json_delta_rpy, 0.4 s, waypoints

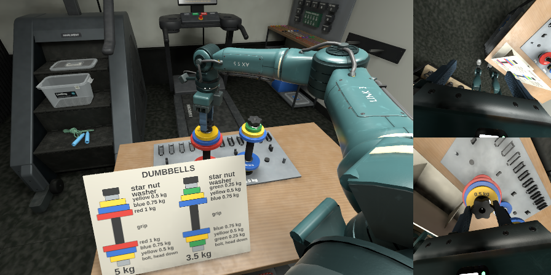R 545 -378 276, 1 1 -100, 57 -82 0, 48. L 547 180 496, 0 0 -100, 0 -100 0, 110. Base. Head -36 39. Camera 99 -51 657, 63 -46 -63, -59 -81 0

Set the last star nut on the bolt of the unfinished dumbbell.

{"right": {"position": {"x": 0.3, "y": 0.2, "z": -4.0}, "grip": 0.35}, "left": {"position": {"x": 0.0, "y": 0.0, "z": 0.1}}, "base": {"forward": -0.1, "left": -0.1, "turn_left": 0.0}}
